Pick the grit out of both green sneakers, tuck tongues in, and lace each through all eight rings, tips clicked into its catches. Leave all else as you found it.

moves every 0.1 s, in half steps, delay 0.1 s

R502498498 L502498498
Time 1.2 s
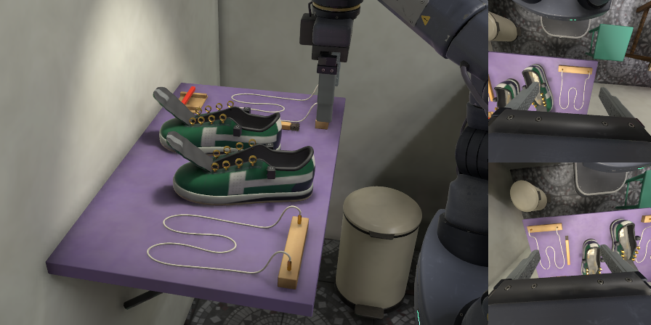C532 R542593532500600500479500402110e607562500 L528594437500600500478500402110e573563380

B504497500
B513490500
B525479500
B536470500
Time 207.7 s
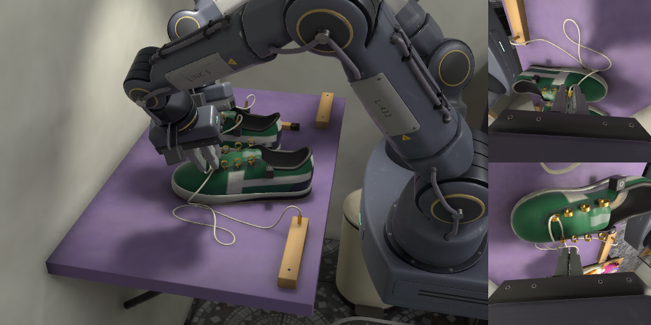C532 R484639469521590462595472487002e536551519 L482638461530588537405527513013e521546402

R502500500 L506510506
hold
hold
hold
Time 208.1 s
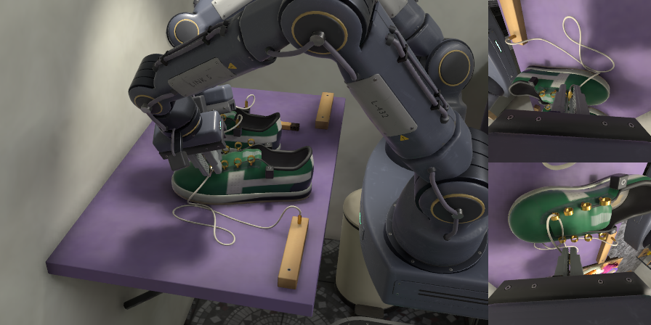C532 R484640469521590463595472488002e536551519 L483640462530588537405527513013e521547403

hold
L502500500500500500487
hold
hold
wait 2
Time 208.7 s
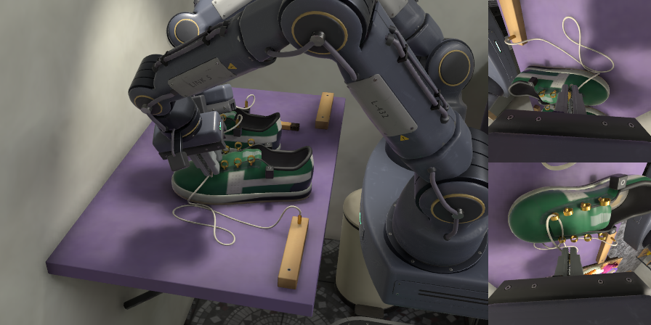C532 R484639469522590463595472488002e536551519 L483640462530588537405527513005e521547402

hold
hold
hold
R500498500500502500511
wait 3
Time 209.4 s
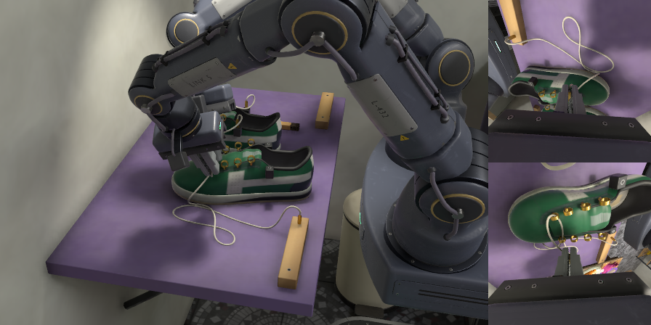C532 R484639469522590463595472488002e536551519 L483640462530588537405527513005e521547402

hold
hold
R509496509502498500500
R516490523506498500500
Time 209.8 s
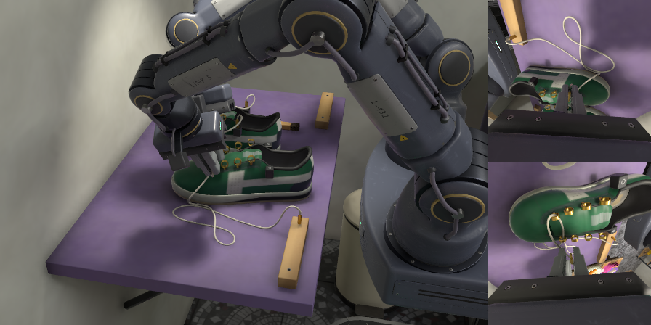C532 R484639469521590463595472487013e536551519 L483640462530588537405528513005e521547403

R531486534514496499500
R549488537524494498500
R548500529524492496500e526478478
R531520516514494497500 L504500500
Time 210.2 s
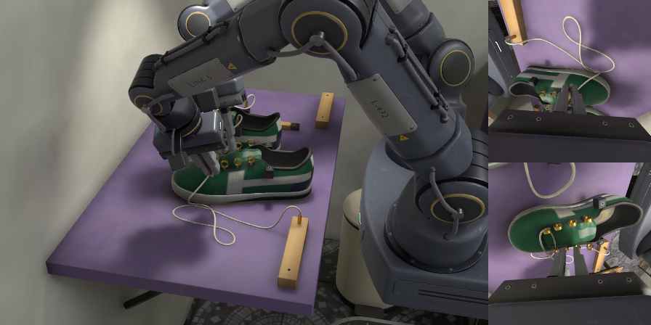C532 R492638476524594476595473487013e542546518 L483640462530588537405528513005e521547402

R505532508506498500500 L510504501504498500500
R480528503502500500500 L518510501508498499500
R472514500 L520516503508498499500
R482506499 L516518505506498498500
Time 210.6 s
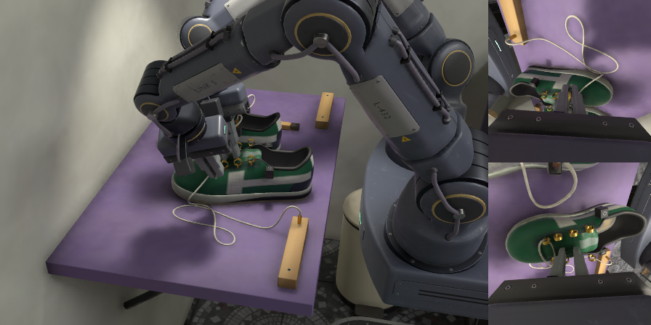C532 R489643477525594479595472488013e538549515 L486642462530586540405527513005e521547401

L510514505
hold
L504500502
hold
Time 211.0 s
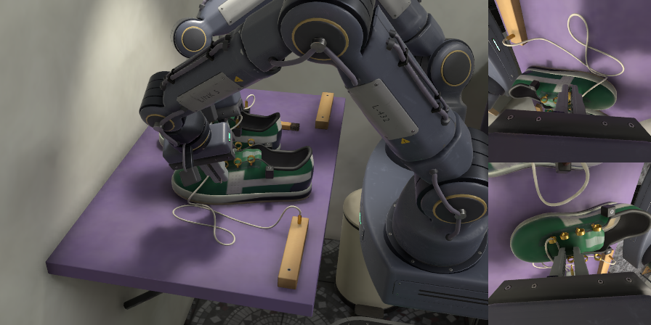C532 R489643477525594479595472488013e537550515 L487644462531585542405528513005e520548400

hold
L504504504500498502500
R502498500 L505508510502498502500
R502498498 L505506516504498500500
